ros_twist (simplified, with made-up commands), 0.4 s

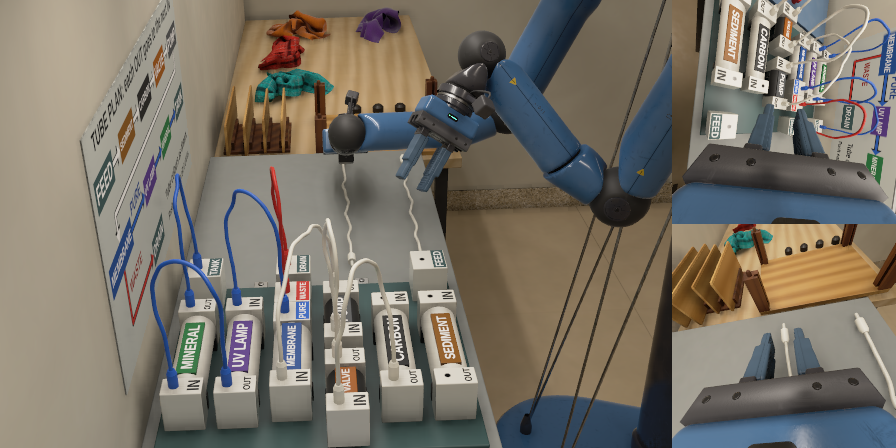R 510 -451 63, -14 -85 -51, -99 17 0, 29. L 511 111 249, 58 36 -72, 81 -18 56, 29. Base. Camera 860 1308 848, -16 -86 -48, -98 20 -3

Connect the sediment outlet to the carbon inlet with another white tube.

right_twist: {linear: {x: 0.000, y: -0.022, z: -0.022}, angular: {x: 0.00, y: 0.00, z: 0.00}}
right_gripper: {position: 0.029}
left_twist: {linear: {x: 0.000, y: 0.000, z: 0.000}, angular: {x: 0.00, y: 0.00, z: 0.00}}
left_gripper: {position: 0.030}
cmd_vel: {linear: {x: 0.001, y: 0.000}, angular: {z: 0.000}}
